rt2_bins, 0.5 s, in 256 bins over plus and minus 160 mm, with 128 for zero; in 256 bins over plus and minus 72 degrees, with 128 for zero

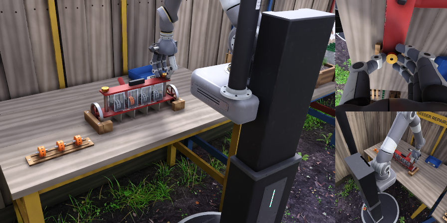R 550 23 182, 0 0 -100, 99 17 0, 25, tips 0 -24 176, 30 20 177, 0 25 178, -30 16 177. Base. Camera -634 756 719, 74 -48 -47, -52 -85 4

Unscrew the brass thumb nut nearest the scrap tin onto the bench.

0 128 127 128 128 128 233 238 128 127 128 128 128 128 128 129 128 128 128 128 128 128 128
